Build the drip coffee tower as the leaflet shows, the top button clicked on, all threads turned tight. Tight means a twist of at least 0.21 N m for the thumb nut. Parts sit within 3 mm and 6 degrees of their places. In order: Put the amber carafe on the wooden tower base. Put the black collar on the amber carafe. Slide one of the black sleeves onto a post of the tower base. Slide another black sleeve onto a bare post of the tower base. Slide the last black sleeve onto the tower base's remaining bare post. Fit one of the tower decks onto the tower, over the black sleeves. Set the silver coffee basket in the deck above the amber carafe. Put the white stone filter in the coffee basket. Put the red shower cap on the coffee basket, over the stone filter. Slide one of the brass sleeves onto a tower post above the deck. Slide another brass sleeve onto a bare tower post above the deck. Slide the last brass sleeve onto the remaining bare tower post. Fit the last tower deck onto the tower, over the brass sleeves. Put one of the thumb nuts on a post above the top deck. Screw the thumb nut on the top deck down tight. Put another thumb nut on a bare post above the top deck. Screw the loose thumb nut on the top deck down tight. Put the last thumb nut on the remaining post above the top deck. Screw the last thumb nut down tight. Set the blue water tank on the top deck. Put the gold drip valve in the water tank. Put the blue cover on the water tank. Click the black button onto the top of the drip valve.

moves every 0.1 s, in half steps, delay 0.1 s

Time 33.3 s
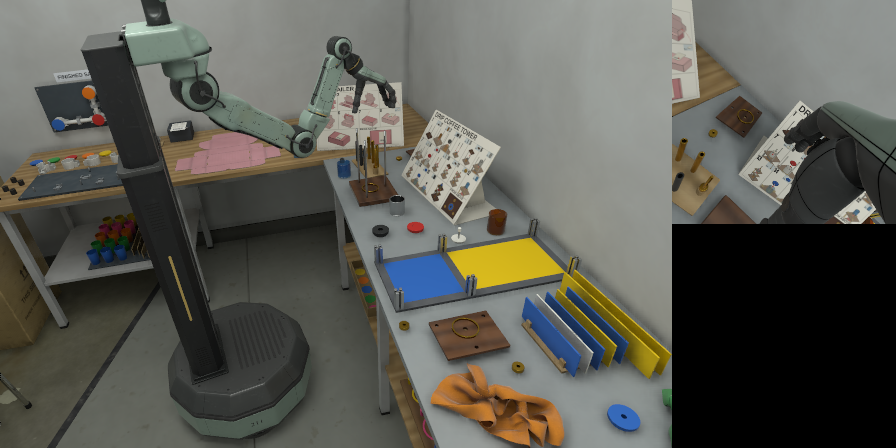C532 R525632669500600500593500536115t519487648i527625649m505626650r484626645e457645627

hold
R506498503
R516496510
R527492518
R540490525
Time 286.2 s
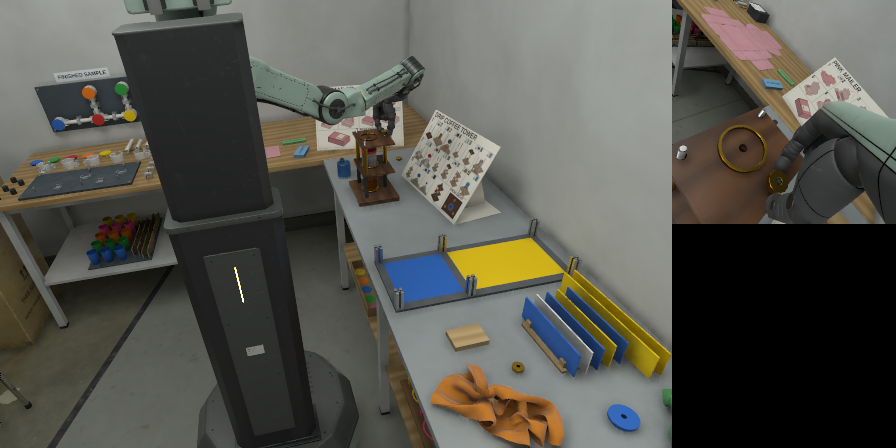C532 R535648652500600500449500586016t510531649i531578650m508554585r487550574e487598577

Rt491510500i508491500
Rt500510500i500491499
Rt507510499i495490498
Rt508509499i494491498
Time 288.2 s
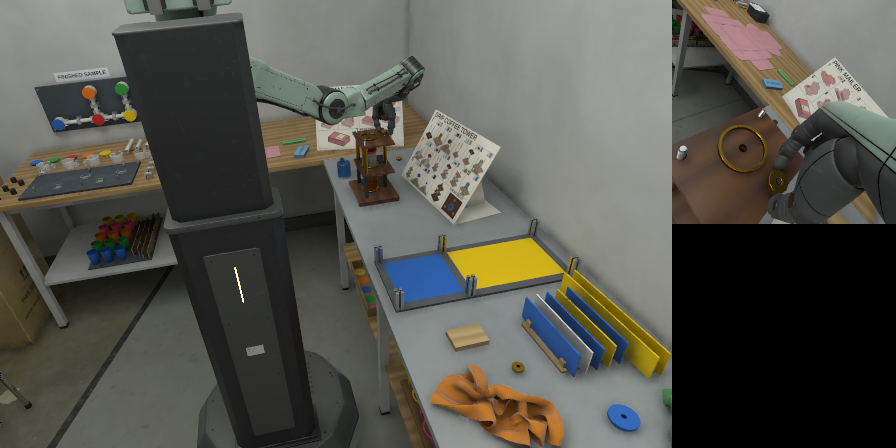C532 R535648652500600500449500586014t507532649i534576651m508554585r487550574e487598577

Rt497510499i504491499
Rt505510499i497491498
Rt508509499i494490498
Rt508505500i495494498
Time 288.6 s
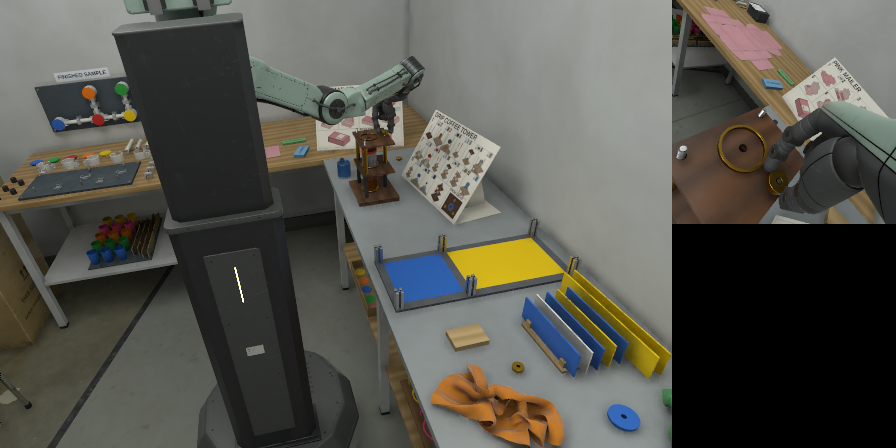C532 R535649652500600500449500586000t504542649i538568650m508554585r487550574e487598577

Rt508504500i495495498
Rt509503500i494496498
Rt510503499i493496498
Rt512503499i492496498
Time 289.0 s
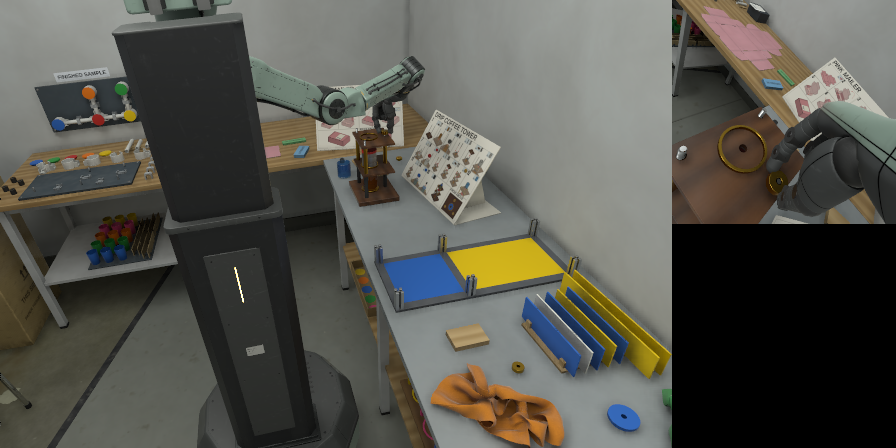C532 R535648652500600500449500586004t507539649i533570651m508554585r487550574e487598577

Rt513504498i492495497
Rt513506498i493494497
Rt511508498i494493498
Rt510509498
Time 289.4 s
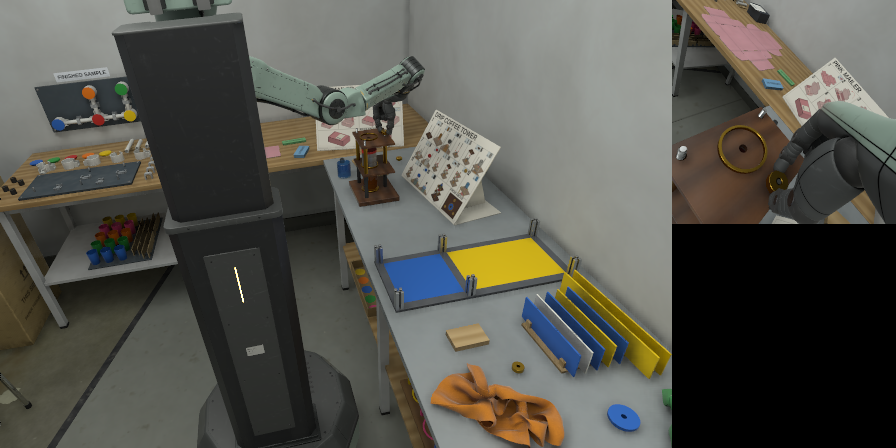C532 R535649652500600500449500586011t517534649i523574650m508554585r487550574e487598577

Rt505499500i498502500
Rt503496500i499504500
Rt500495499i499505499
Rt495497500i504503500
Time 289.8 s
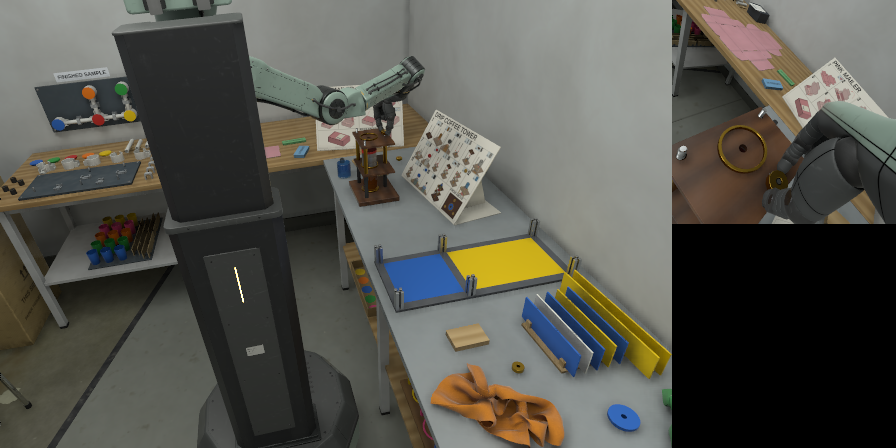C532 R535648652500600500449500586016t522531649i521578650m508554585r487550574e487598577

Rt487501500i512499500
Rt482506500i517494500
Rt484509500i515491500
Rt492509499i506491499
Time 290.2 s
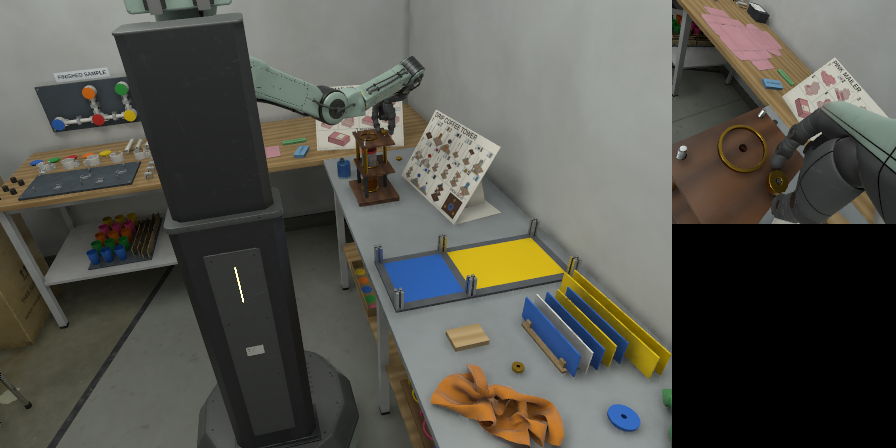C532 R535648652500600500449500586011t504534649i538574651m508554585r487550574e487598577

Rt501510500i498491499
Rt507510499i494490498
Rt509506500i495493498
Ri495495498
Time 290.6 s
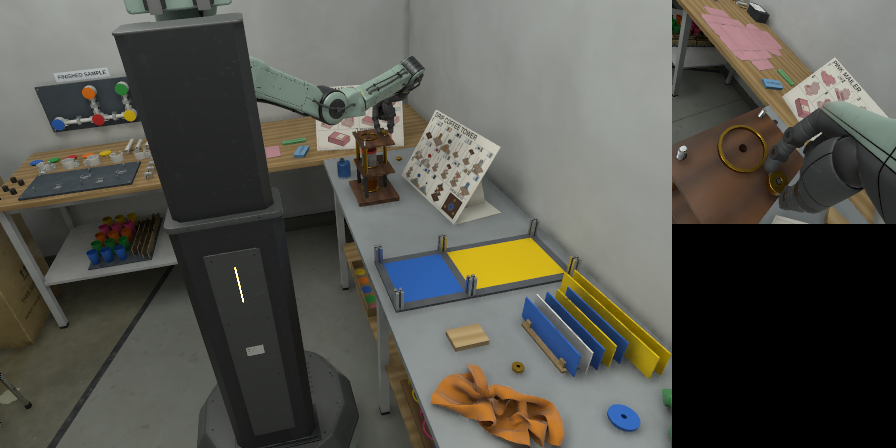C532 R535648652500600500449500586000t504541649i537568650m508554585r487550574e487598577

Rt509504500i495495498
Rt510503499i494496498
Rt511503499i493496498
R500502500t512504498i492496497
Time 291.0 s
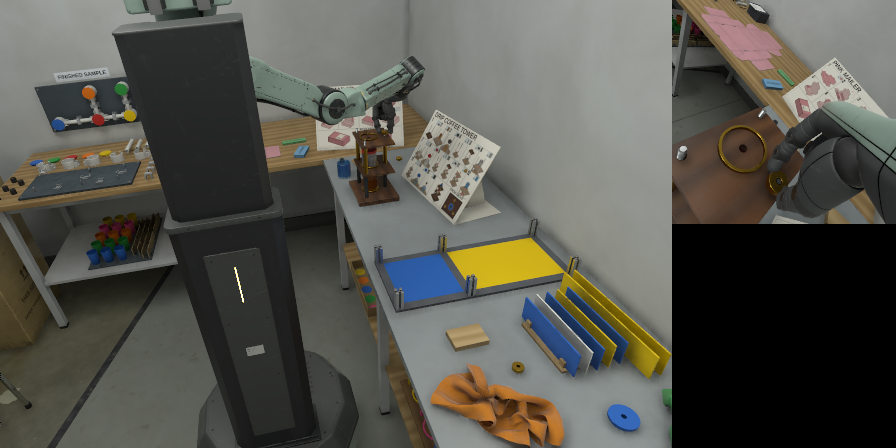C532 R535648652500600500449500586006t508538649i532571651m508554585r487550574e487598577

Rt513505498i492495497
Rt512507498i493494497
Rt511508498i496493498
Rt506500500i497501500
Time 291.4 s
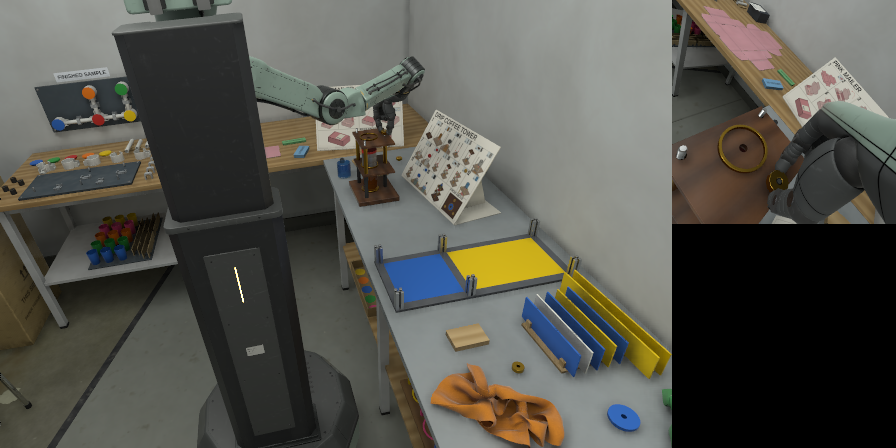C532 R535649652500600500449500586011t519534649i522575650m508554585r487550574e487598577

Rt504497500i499503500
Rt502495500i499505500
Rt497496500i501504500
Rt490499500i509501500
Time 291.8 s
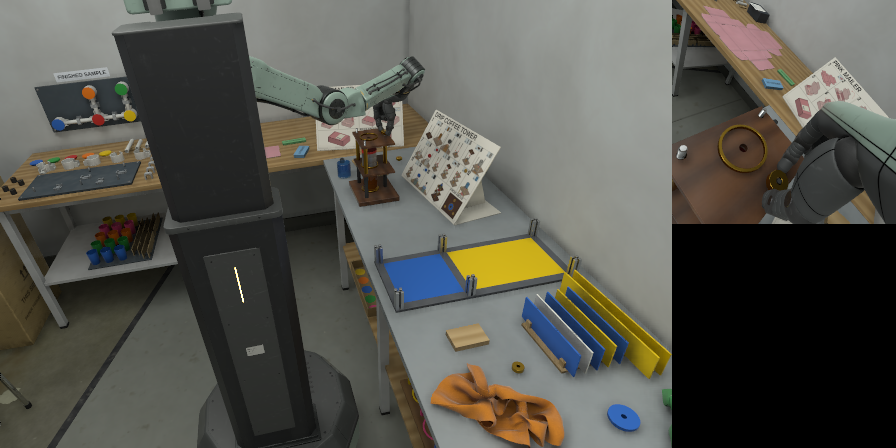C532 R535649652500600500449500586018t522530649i521579650m508554585r487550574e487598577

Rt483504500i515496500
Rt482509500i516492500
Rt489510500i510491500
Rt499510499i502491499
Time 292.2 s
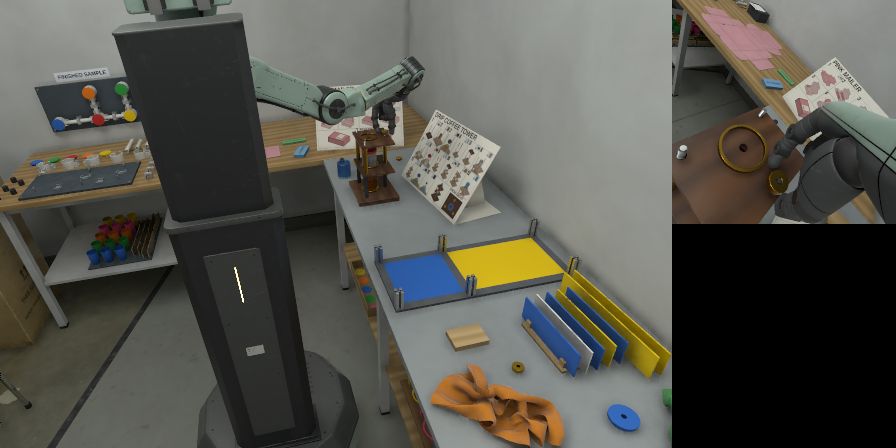C532 R535649652500600500449500586008t502536649i539573651m508554585r487550574e487598577

Rt506510499i496490498
Rt508509499i494490498
Rt508505500i495494498
Rt508504500i495495498
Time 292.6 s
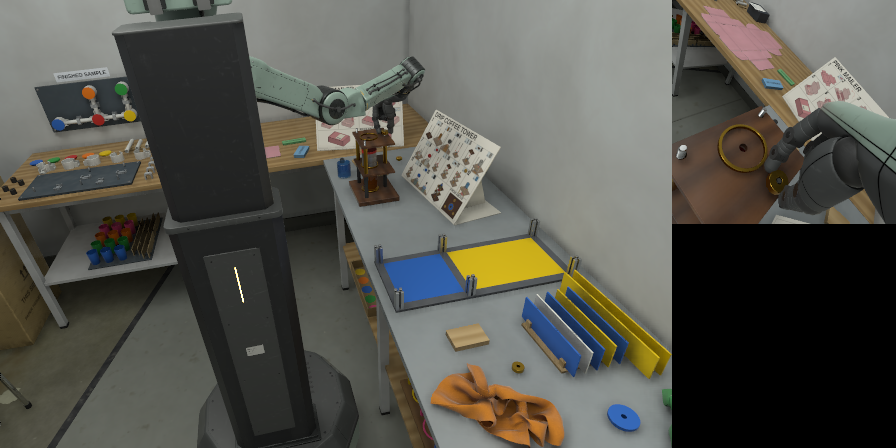C532 R535649652500600500449500586000t505542649i537568650m508554585r487550574e487598577

Rt509503499i494496497
Rt511503499i493496498
Rt512503499i492496498
Rt513505499i492495498
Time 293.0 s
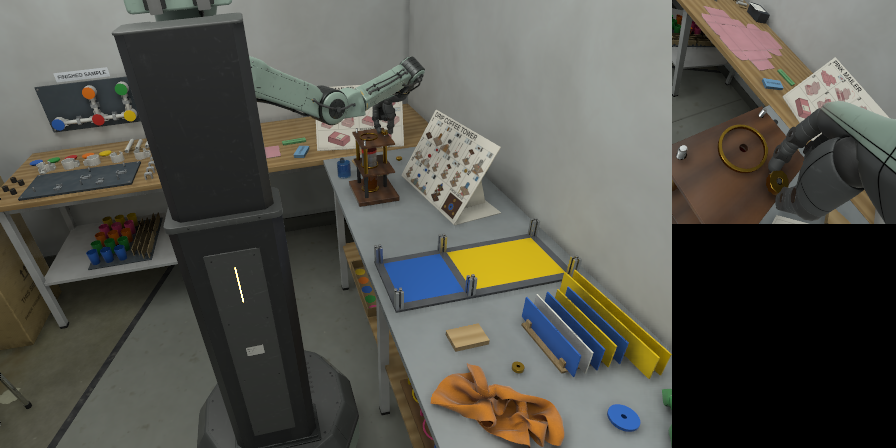C532 R535649652500600500449500586007t509537649i530572651m508554585r487550574e487598577

Rt513506498i493494497
Rt512508498i495493498
hold
Rt504498500i498502500
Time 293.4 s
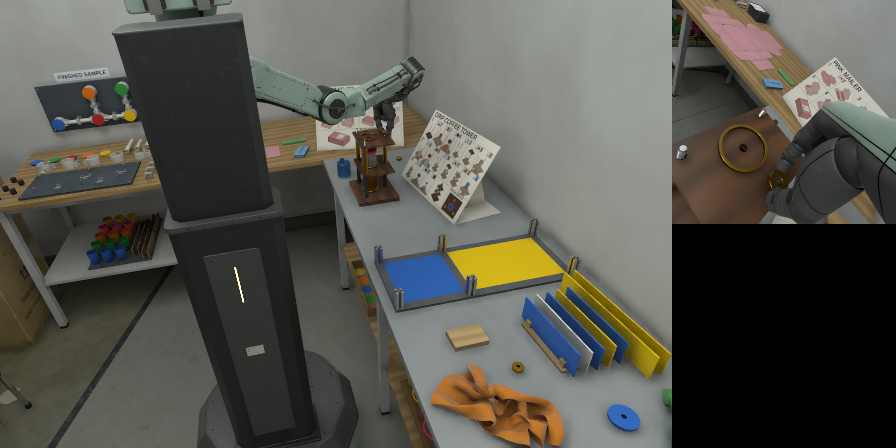C532 R535649652500600500449500586011t520534649i522575651m508554585r487550574e487598577

Rt502495500i499505500
Rt500495499
Rt493497500i505503500
Rt485502500i512498500
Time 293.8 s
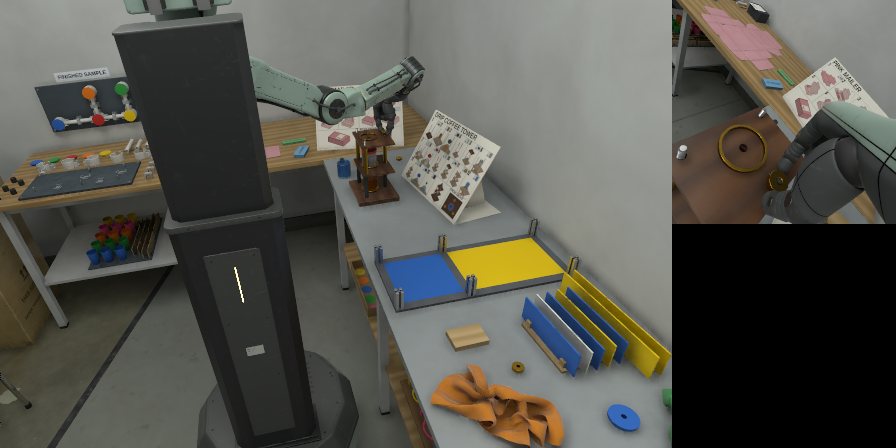C532 R535649652500600500449500586018t520529649i522579651m508554585r487550574e487598577

Rt482508500i517493500
Rt486510499i513491499
Rt495510500i505491499
Rt503509499i497491498
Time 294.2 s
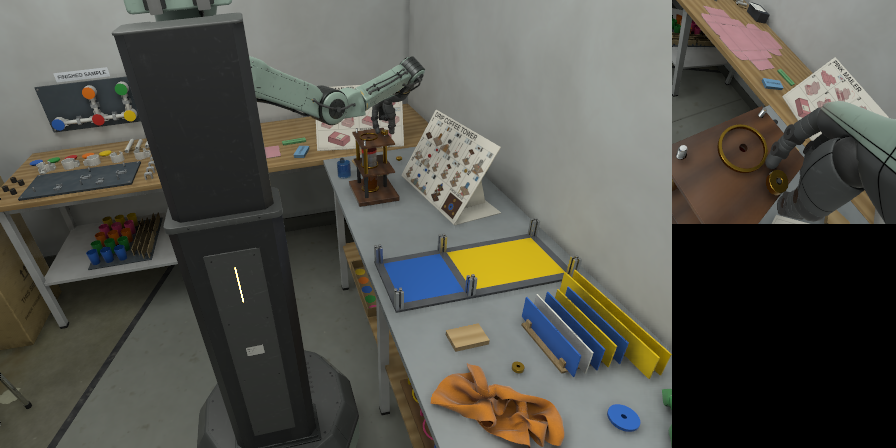C532 R535649652500600500449500586005t502538649i539571650m508554585r487550574e487598577

Rt507510499i494490498
Rt508505500i495494499
Rt508504500
Rt509504500i495495498
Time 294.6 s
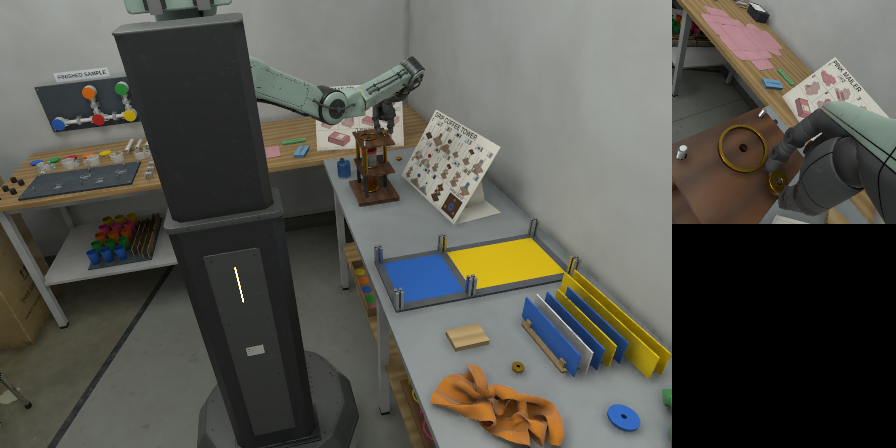C532 R535649652500600500449500586001t505541649i536568651m508554585r487550574e487598577

Rt510503499i494496497
Rt512503499i493496497
Rt512504498i492496497
Rt513506498i493495498
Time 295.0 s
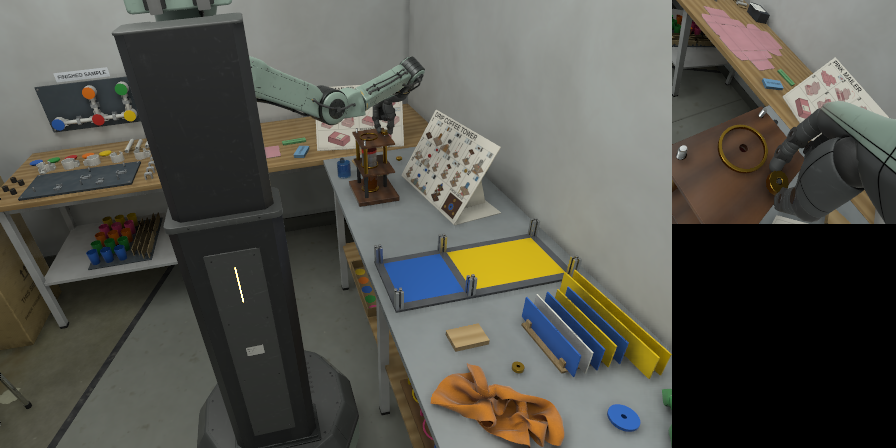C532 R535649652500600500449500586008t511536649i529573650m508554585r487550574e487598577

Rt512507498i493493498
Rt510508498
Rt505499500i497501500
Rt503496500i499504500
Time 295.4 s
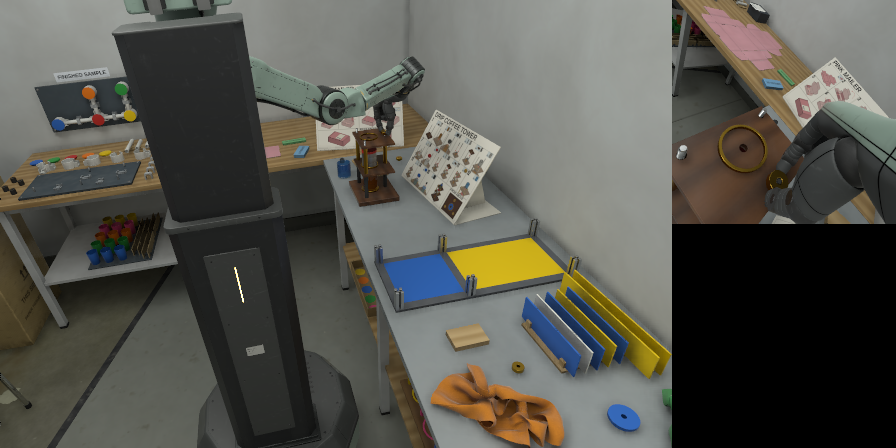C532 R535649652500600500449500586012t521534649i521575651m508554584r487550574e487598577

Rt501495500i499505500
Rt496497500i503504500
Rt488500500i510500500
Rt482506500i516495500
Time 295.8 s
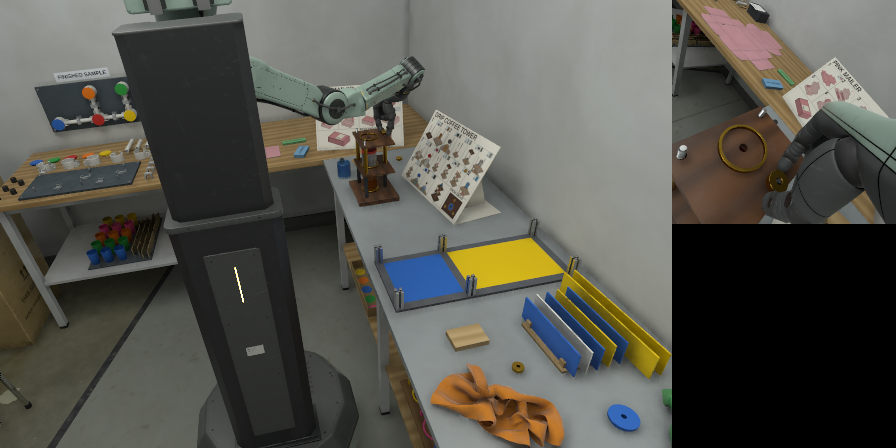C532 R535649652500600500449500586018t517530649i525580651m508554585r487550574e487598577

Rt483509500i515491500
Rt491509499i508491499
Rt500510499i500491498
Rt507510499i495490498
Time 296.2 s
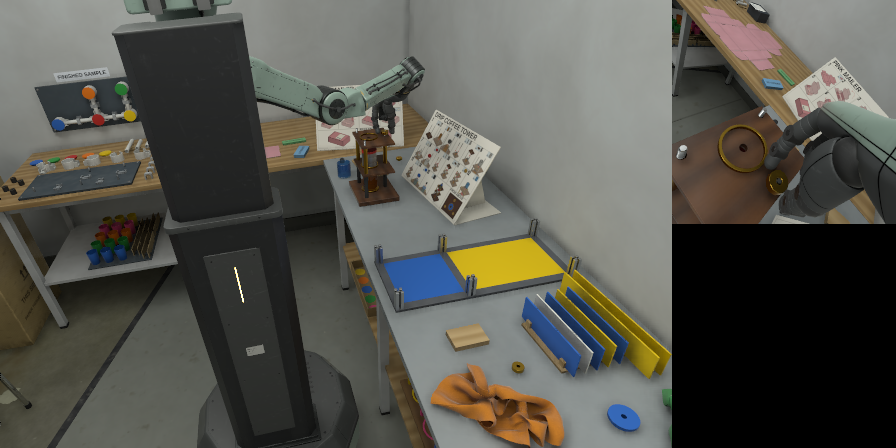C532 R535649652500600500449500586003t502540649i538569650m508554585r487550574e487598577

Rt508509499i495491498
Rt508505500i495494499
Rt508504500i495495498
Rt510503500i494496498
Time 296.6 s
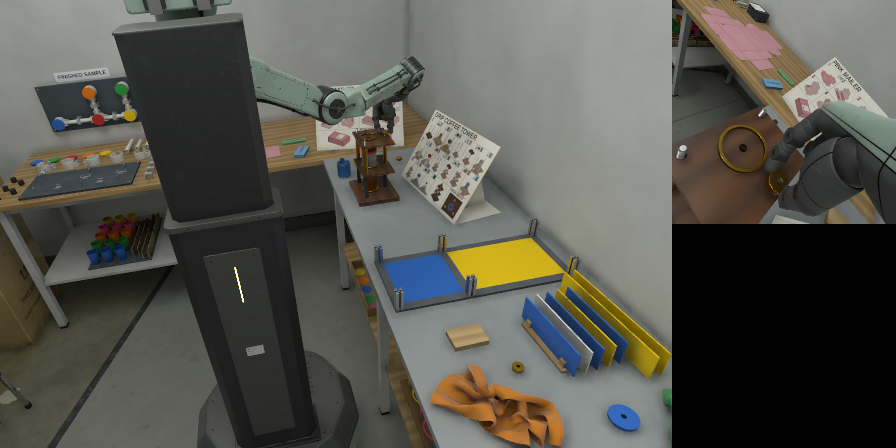C532 R535649652500600500449500586001t505541649i535568651m508554585r487550574e487598577

Rt511503499i493496497
Rt513503498i492496497
Rt513505498i492495497
Rt513506498i493494498
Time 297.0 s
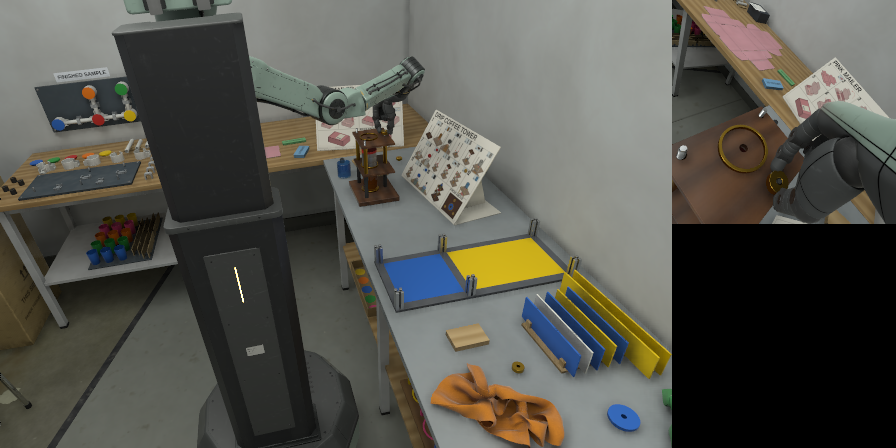C532 R535649652500600500449500586009t513535649i527573650m508554585r487550574e487598577

Rt511508498i495493498
hold
Rt503498500i498503500
Rt502495500i499505500
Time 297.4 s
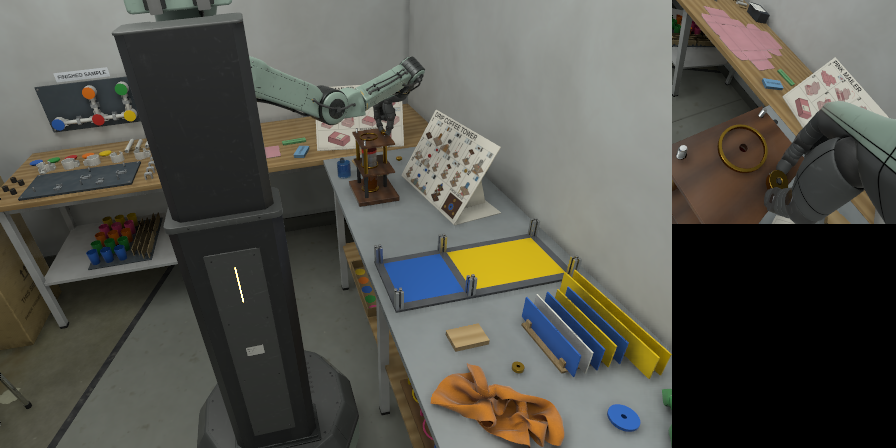C532 R535649652500600500449500586012t521534649i521575650m508554585r487550574e487598577

Rt499495500i501505500
Rt492498500i507502500
Rt484503500i514497500
Rt482508500i517492500
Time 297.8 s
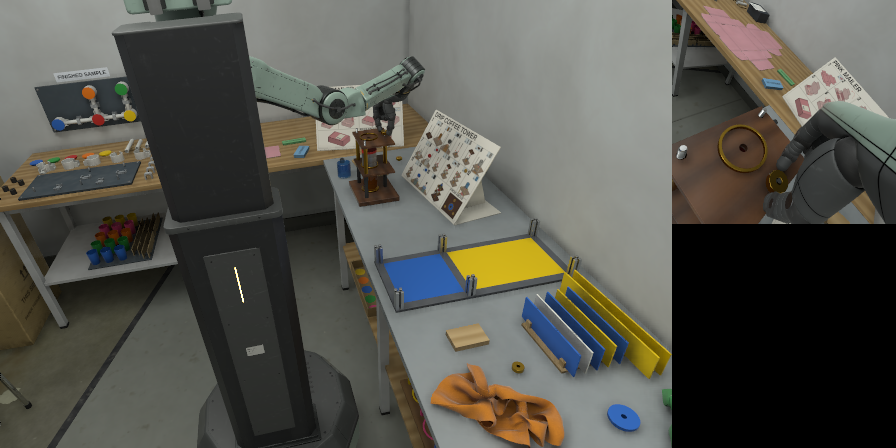C532 R535649652500600500449500586017t514530649i528579651m508554585r487550574e487598577

Rt487510500i511491500
Rt496510500i503491499
Rt504510499i496491498
Rt508509499i494490498
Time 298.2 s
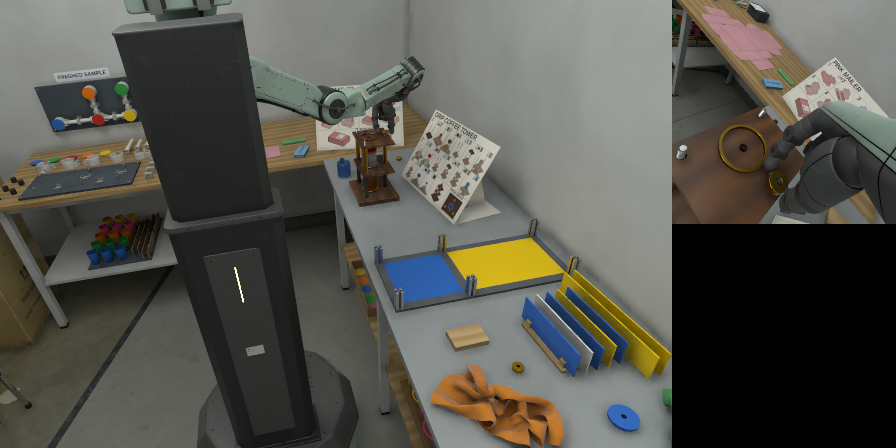C532 R535649652500600500449500586001t503541649i538568650m508554585r487550574e487598577

Rt508505500i495494499
Rt508504500
Rt509504499i495495497
Rt511503499i494496497
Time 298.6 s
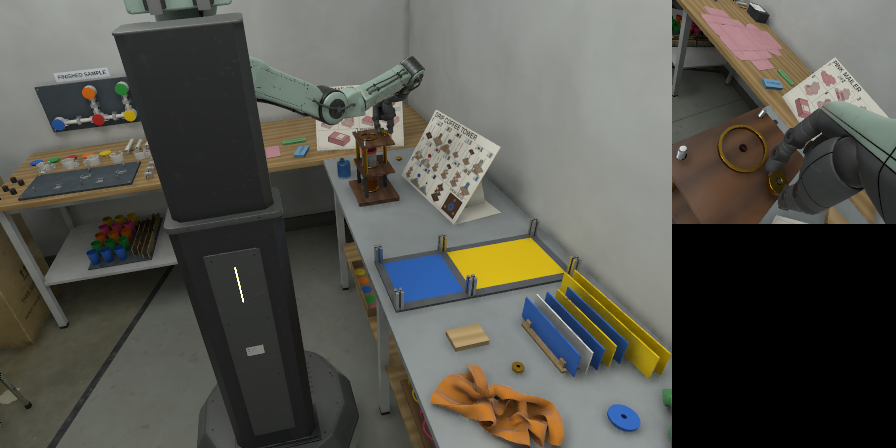C532 R535649652500600500449500586002t505540649i535569651m508554585r487550574e487598577

Rt512503498i492497497
Rt513504498i492496497
Rt512506498i492494498
Rt511507498i494493498
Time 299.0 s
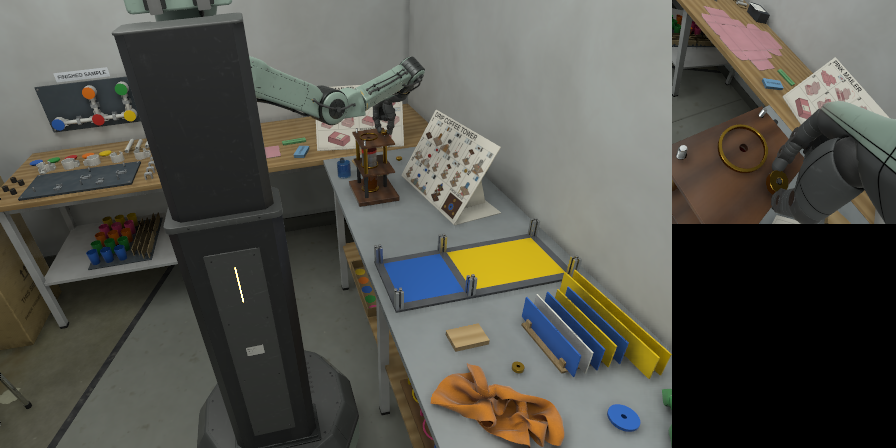C532 R535649652500600500449500586010t515535649i525574650m508554585r487550574e487598577

Rt510509498
Rt505499500i498502500
Rt503496500i499504500
Rt500495500i499505500
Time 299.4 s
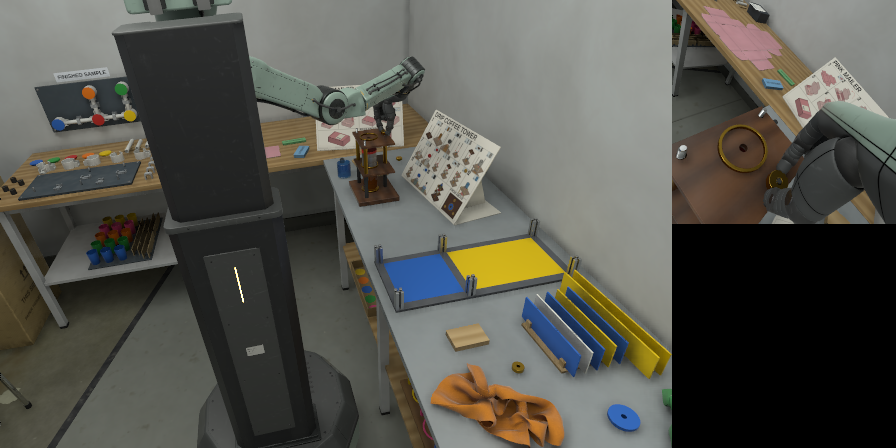C532 R535649652500600500449500586014t522533649i521577650m508554585r487550574e487598577

Rt495497500i504503500
Rt487501500i512499500
Rt482506500i517494500
Rt484509500i515491500
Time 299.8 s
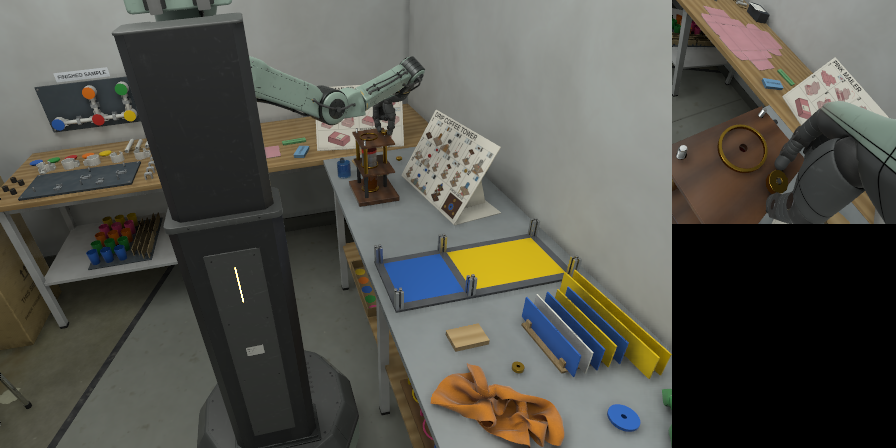C532 R535649652500600500449500586015t510531649i532577651m508554585r487550574e487598577

Rt492509499i506491499
Rt501510499i498491498
Rt507510500i494490498
Rt509506501i495493499
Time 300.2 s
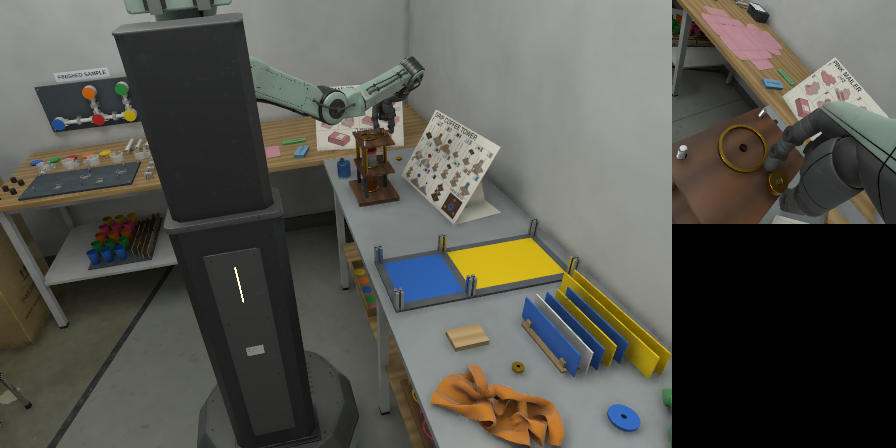C532 R535649652500600500449500586000t503541649i537568650m508554585r487550574e487598577

Rt508504500i495495499
Rt509504499i495495498
Rt510503499i494496497
Rt511503499i493496497
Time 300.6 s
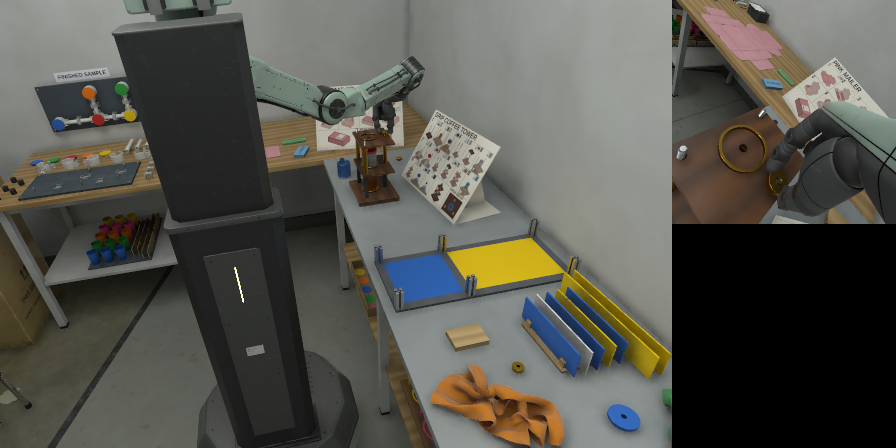C532 R535649652500600500449500586003t506539649i534570651m508554585r487550574e487598577

Rt512504498i492496497
Rt513505498i492495498
Rt512507498i493494498
Rt511508498
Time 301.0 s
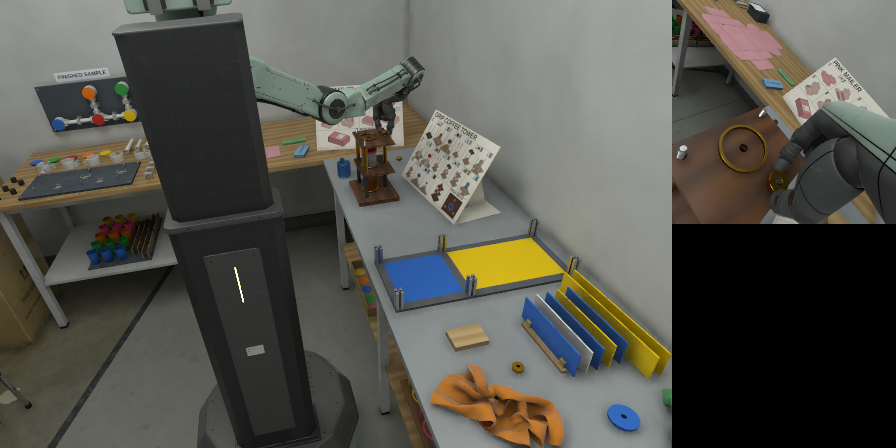C532 R535649652500600500449500586011t516534649i524574650m508554585r487550574e487598577

Rt505500500i497501500
Rt503497500i499503500
Rt502495500i499505500
Rt498496500i502504500
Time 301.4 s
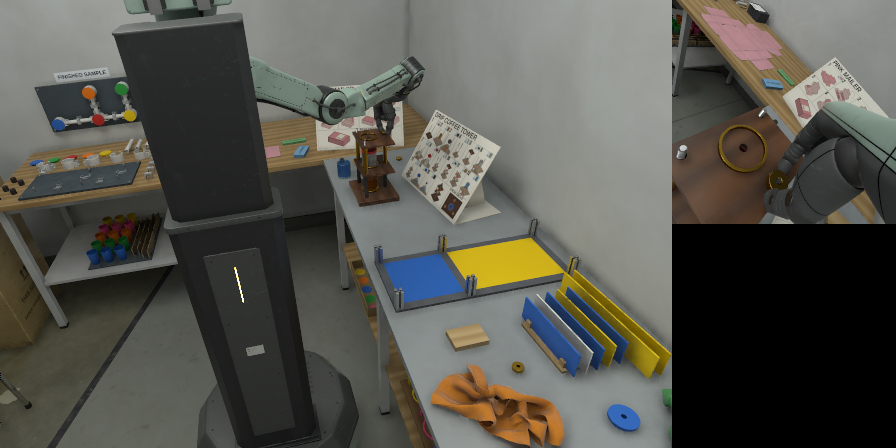C532 R535649652500600500449500586015t522531649i521578650m508554585r487550574e487598577

Rt490499500i508501500
Rt483504500i515496500
Rt482509500i516492500
Rt489510500i510491500
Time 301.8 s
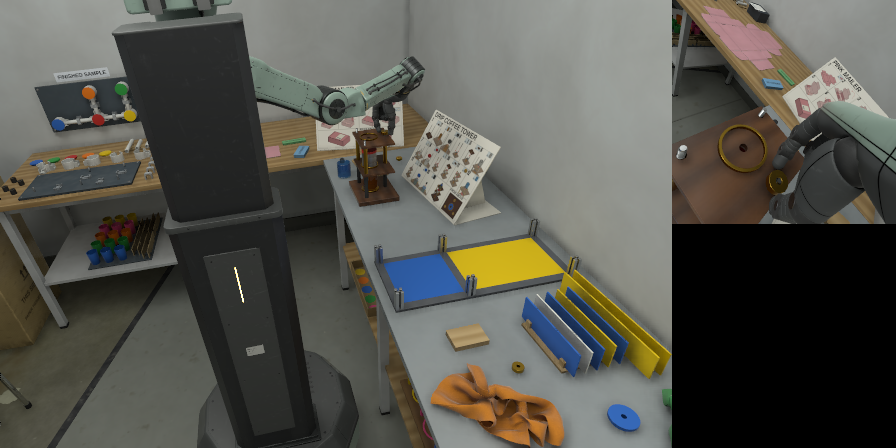C532 R535649652500600500449500586013t506533649i535576651m508554585r487550574e487598577

Rt499510500i502491499
Rt506510499i496490498
Rt508509499i494491498
Rt508505499i495494498
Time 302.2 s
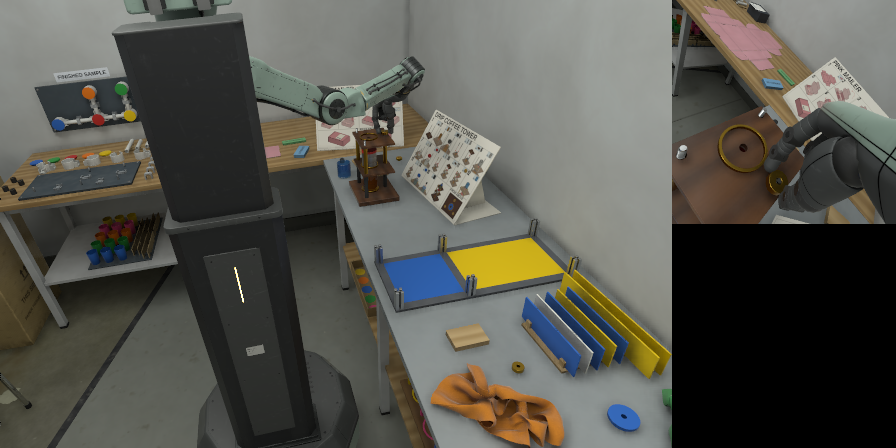C532 R535649652500600500449500586000t504542649i537568650m508554585r487550574e487598577

Rt508504500i495495498
Rt509503499i494496497
R500500500t511503499i494496498
Rt512504498i493496497
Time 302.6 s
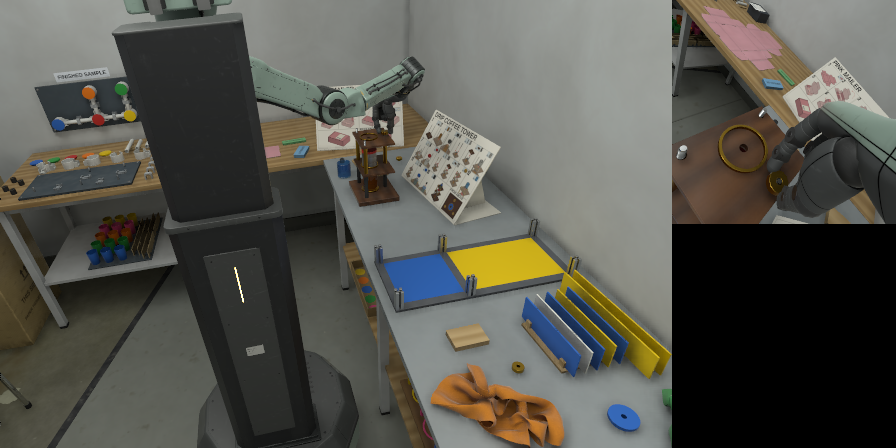C532 R535649652500600500449500586005t507538649i532571650m508554585r487550574e487598577

Rt513505498i493495497
Rt512506498i492494497
Rt512508498i494493498
hold
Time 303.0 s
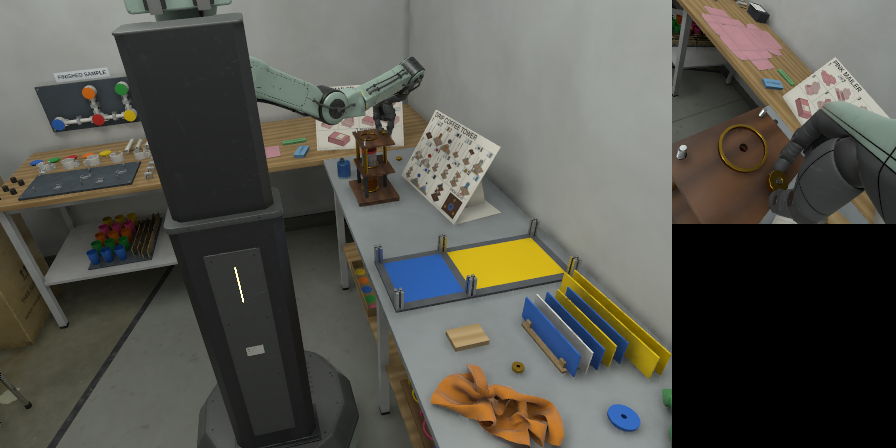C532 R535649652500600500449500586011t518534649i523575650m508554585r487550574e487598577

Rt504498500i498502500
Rt502495500i499505500
Rt500495500
Rt493497500i505503500
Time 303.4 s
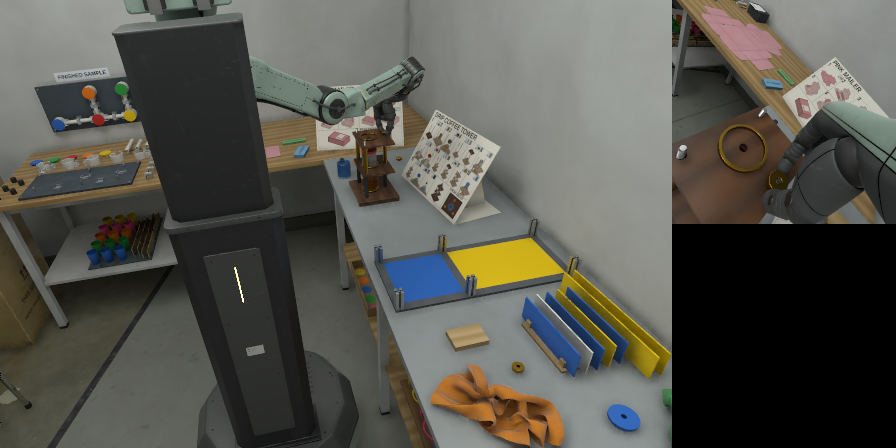C532 R535649652500600500449500586017t522530649i521579650m508554585r487550574e487598577

Rt486502500i513498500
Rt482508500i517493500
Rt486510500i513491500
Rt494510499i505491499
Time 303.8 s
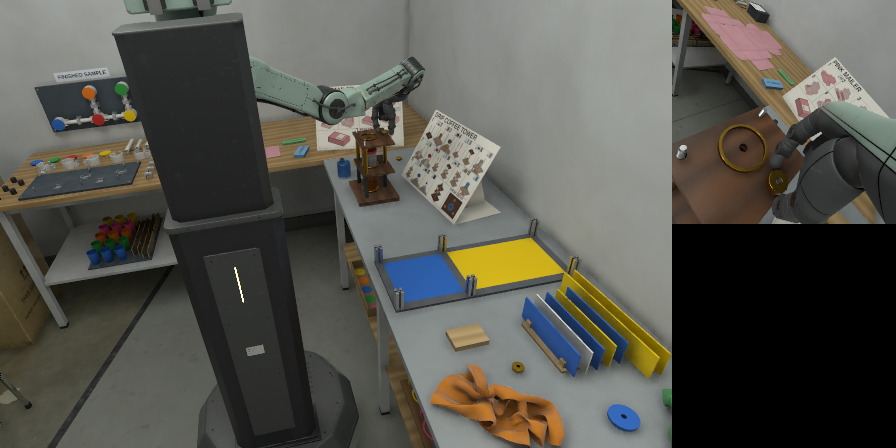C532 R535649652500600500449500586009t504535649i538574651m508554585r487550574e487598577

Rt503510499i497491498
Rt507510499i494490498
Rt508505500i495494499
Rt508504500
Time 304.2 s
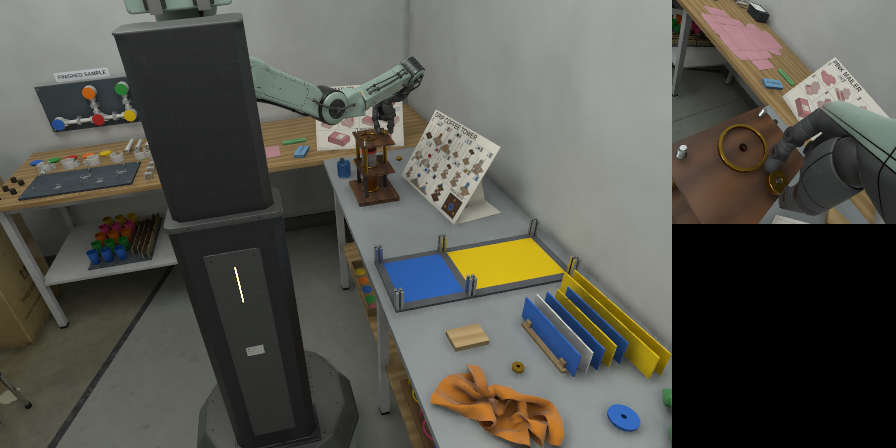C532 R535649652500600500449500586000t504541649i536568650m508554585r487550574e487598577

Rt509504500i495495498
Rt510503499i494496497
Rt511503499i492496498
Rt513504498i492496497
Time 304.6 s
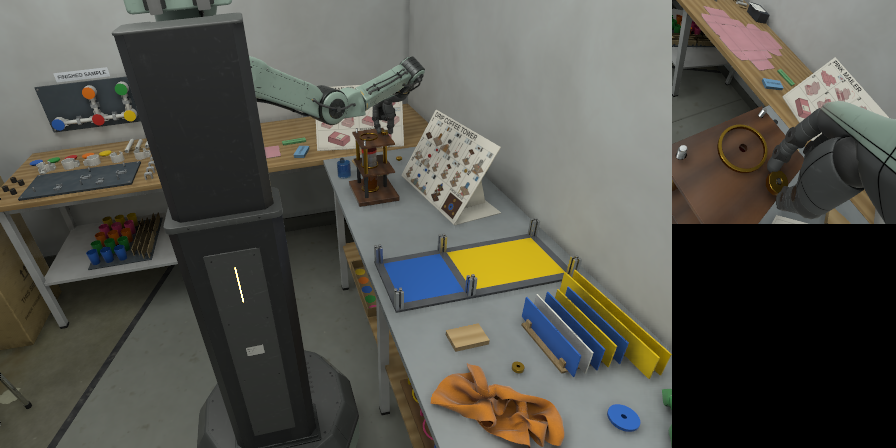C532 R535649652500600500449500586006t508538649i532571650m508554585r487550574e487598577

Rt513505498i492495497
Rt512507498i493494497
Rt510509498i496493498
Rt505499500i497501500
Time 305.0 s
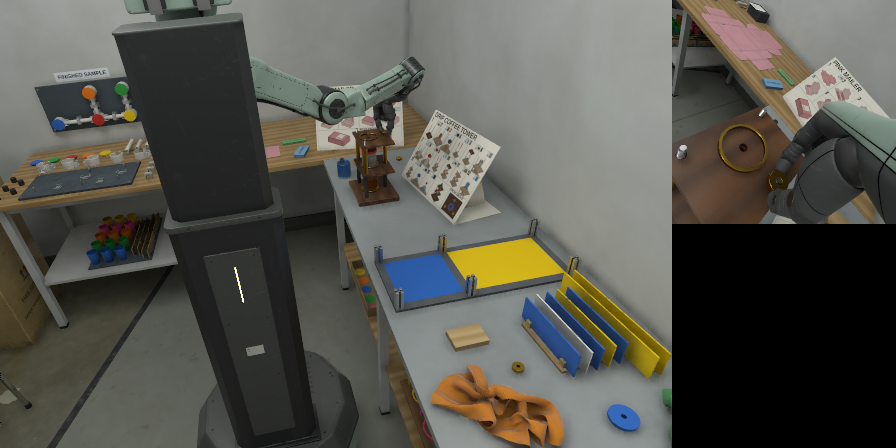C532 R535649652500600500449500586011t519534649i521575650m508554584r487550574e487598577

Rt503496500i499504501
Rt501495500i499505500
Rt496496500i503503500
Rt488500500i510500500
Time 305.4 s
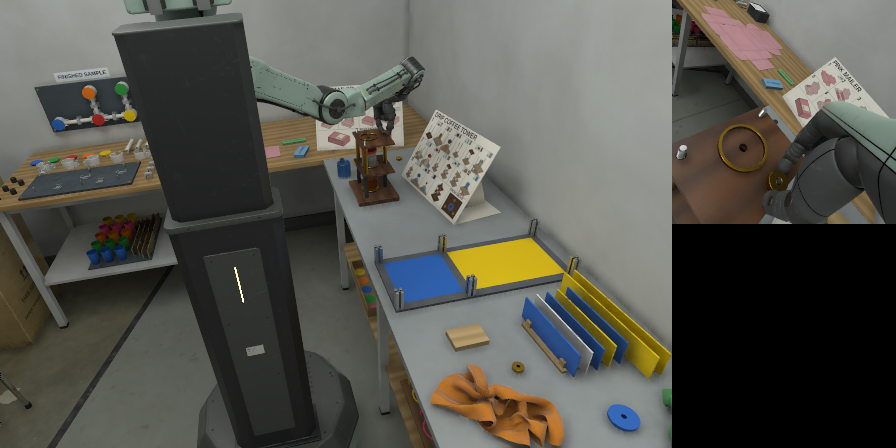C532 R535649652500600500449500586018t521530649i521579650m508554585r487550574e487598577

Rt483506500i516495500
Rt484509500i516492500
Rt491510500i508491500
Rt500510500i500491499
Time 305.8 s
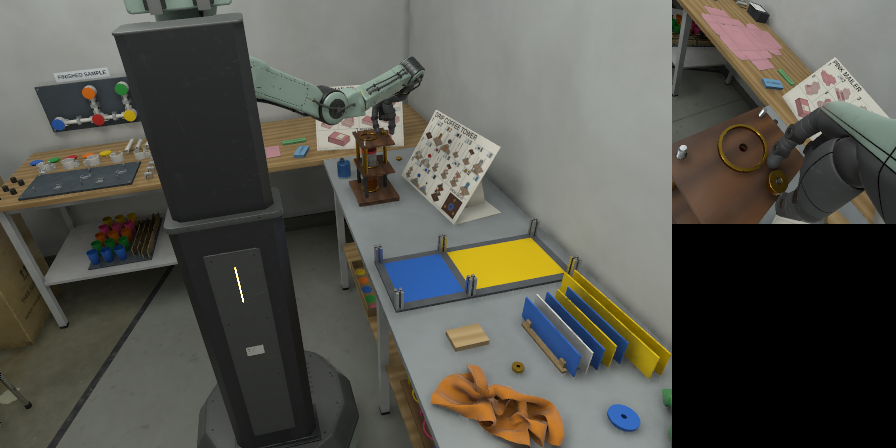C532 R535649652500600500449500586007t502537649i539572651m508554585r487550574e487598577

Rt506510499i494490498
Rt508509499i494491497
Rt508504499i496494498
Rt509504500i496495498
